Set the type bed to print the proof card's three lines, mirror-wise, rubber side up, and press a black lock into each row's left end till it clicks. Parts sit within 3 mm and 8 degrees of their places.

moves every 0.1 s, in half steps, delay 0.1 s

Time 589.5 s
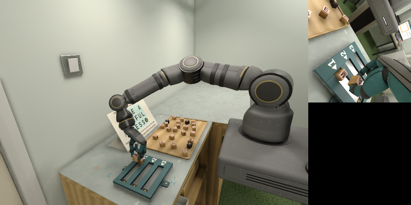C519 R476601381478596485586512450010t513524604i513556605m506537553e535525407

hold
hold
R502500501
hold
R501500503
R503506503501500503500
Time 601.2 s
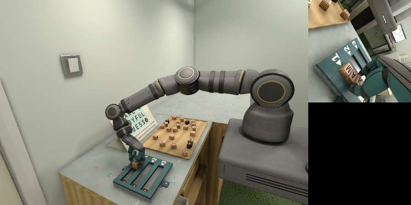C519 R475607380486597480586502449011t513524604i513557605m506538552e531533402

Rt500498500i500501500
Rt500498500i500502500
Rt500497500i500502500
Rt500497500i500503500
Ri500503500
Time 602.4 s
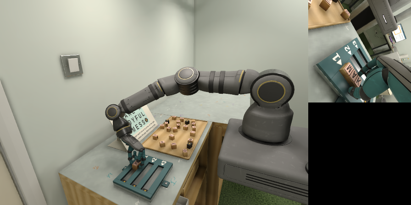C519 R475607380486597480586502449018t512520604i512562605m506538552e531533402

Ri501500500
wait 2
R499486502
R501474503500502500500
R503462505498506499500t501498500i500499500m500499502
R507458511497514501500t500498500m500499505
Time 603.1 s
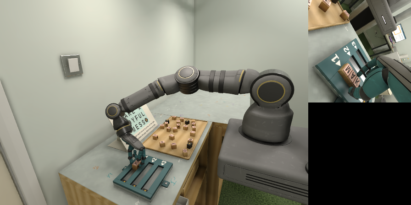C519 R476604380486597480586502448018t512520604i513562605m506538552e532531403

R516460524495532503500t500498500
R527466536492552506500m499500505e567454580
R538480552488574511500m499500505
R547490563487590515500t500499500m500500505
R553496571488602519500
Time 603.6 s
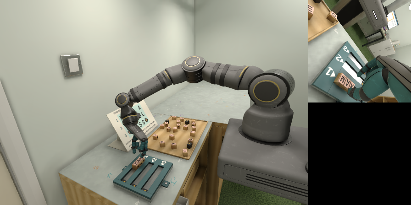C519 R480598387475595482563502422019t513518604i513561605m505537560e548521420

R555498572490608520500
R556500570493610521500
R554500569497610522500
R552500569502610520500
R550500568503610516500
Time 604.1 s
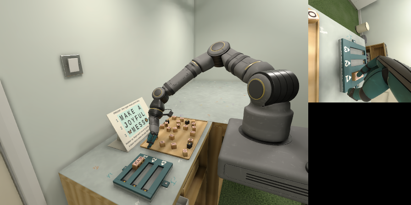C519 R489597401456590504495502400019t513517604i513561605m506537562e574511429

R546502569505612512500
R543502570505612510500
R543500572505610506500
R542498574501610503500e489456469
R541498576498610499500e473462471
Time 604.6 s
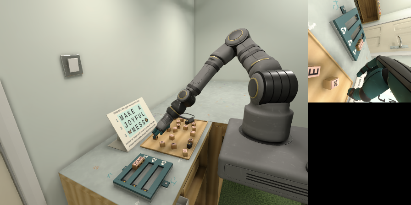C519 R501597419471585543418500443020t513517604i513561605m506537562e588499424

R539498577494612498500e463472476
R538498579492612498500e462482482
R538498579487612500500e464490489
R540498581484612503500e472500495
R540496581483612507500e480508504
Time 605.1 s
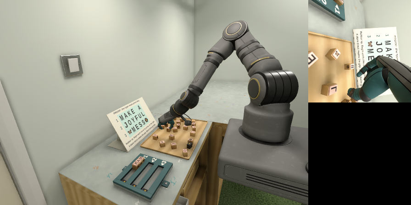C519 R511597436511589545403500524020t513517604i513561605m506537562e582495421

R541500584482610511500e488516511
R541502582483610514500e493524517
R542506580486604517500e495530522
R540510573490598518500e497534522
R535514561495582515500e497534522
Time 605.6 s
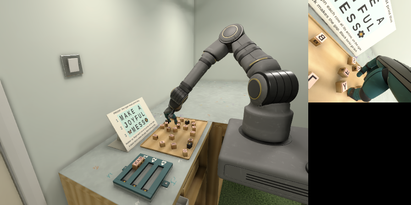C519 R521598453528595515451501587020t513517604i513561605m506537562e581500424

R529520549496566511500
R518520535500546508500
R512520523501530504500
hold
R503506505500506500500
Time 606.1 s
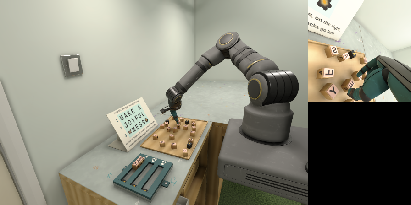C519 R526602461524597502489500599020t513517604i513561605m506537562e580505427

hold
R500500500
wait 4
R497498501
hold
hold
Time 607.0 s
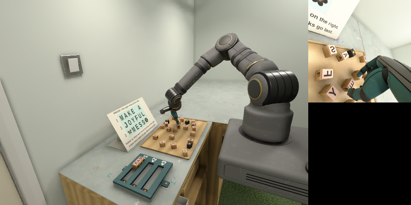C519 R527603461524597502492500600020t513517604i513561605m506537562e579506427

hold
R504516501500502500500
R508532500t500502500i499499500
R510540501t500505500i499497500
R508536500
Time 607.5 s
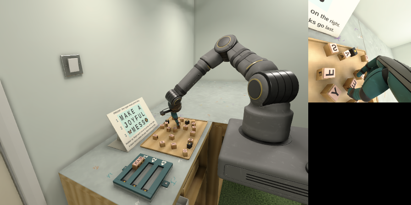C519 R527606461525597501493500600019t513518604i513561605m506537562e579507428

R506524500t500504500i500496500
Rt500503500i500496500
Rt500503500
R500500500t500501500i500501500
R500494500t500502499i501497499
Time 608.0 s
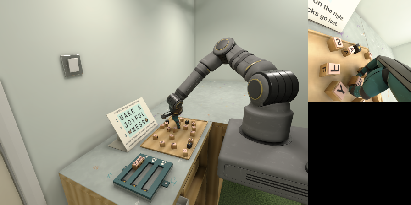C519 R528610461524597501493500600012t513523604i512557605m506537562e578509429

R498484499t501506498i502493498m500500498
R499464497t501509498i502489498m500500497
R494450492500498500500i501491498e514470488
R484444476500494500500t501509498m500500497
R471450458498486499500t501510498i501491498m500500497
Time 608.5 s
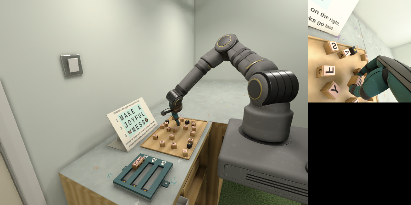C519 R528604460524597502492500600010t513523604i513555605m506537560e579506428

R453462429496478501500
R439474406496470499500m500500497e476480484
R427486385496464499500e462492486
R420494374494460498500e450500486
R417498369494458498500m500500498e442506486
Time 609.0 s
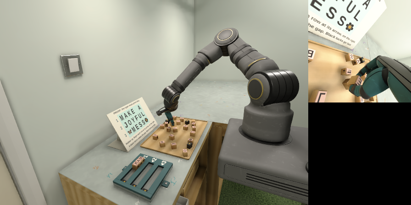C519 R514597440524597505470503595010t513524604i513556605m506537555e574501423

R415498369494458498500e436512484
R415500369494458498500e432518483
R415500369494458498500m500501498e427520477
R418500367495458496500e425522472
R418500367495458496500e423526465
